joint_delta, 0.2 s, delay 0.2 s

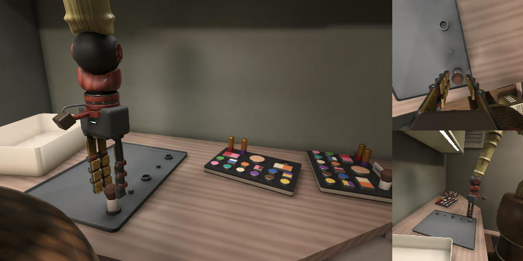R joints -20 17 39 109 0 15 28, 432 145 73, 0 0 -100, -14 -99 0, 44. Torso joints 365. Base. Camera 80 -189 350, 89 34 -31, 37 -93 2

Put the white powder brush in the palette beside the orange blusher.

R502510506494516488483481 B500500500
